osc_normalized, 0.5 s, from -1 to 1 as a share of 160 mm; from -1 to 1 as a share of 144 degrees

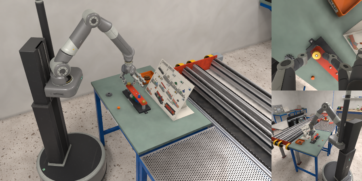R 496 258 100, 0 0 -100, 98 -20 0, 35, tips 0 -30 176, 30 125 157, 0 28 178, -30 125 157. Base. Camera 704 -1501 1352, -7 80 -60, 100 9 0

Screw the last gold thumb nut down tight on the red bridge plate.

[0.000, 0.004, -0.002, -0.001, 0.002, 0.420, 0.55, 0.000, 0.000, 0.000, 0.000, 0.000, 0.000, 0.000, 0.000, 0.000, 0.000, 0.000, 0.000, 0.000, 0.000, 0.000]
